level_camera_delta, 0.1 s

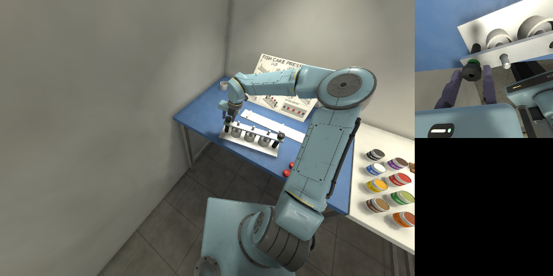R 129 512 520, 0 100 -1, 87 0 -49, 41. Camera 637, 0 79 61, 100 0 0

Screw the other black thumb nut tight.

R502500507500459500500
